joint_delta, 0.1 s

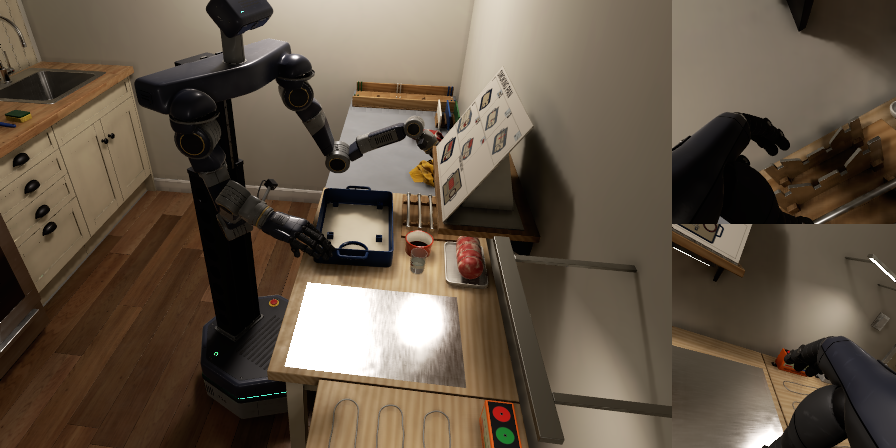R joints -31 14 59 126 30 -80 -25, 483 -235 222, 47 21 -85, 87 3 49, 96, tips 15 -12 123, 21 106 124, 4 106 125, -13 107 122, -28 104 102. L joints 49 34 -22 84 23 -68 4, 572 443 125, 23 -12 -96, -89 -42 -16, 73, tips 15 -2 124, 23 -89 125, 6 -92 125, -10 -40 66, -21 -39 59. Torso joints 660. Base. Camera 1055 -974 961, -46 68 -57, 82 57 1

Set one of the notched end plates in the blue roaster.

R500499500501501499500500t500500500 L461572507354496548518478t500488500i500512500m500512500r500500500l500500500 B500500500
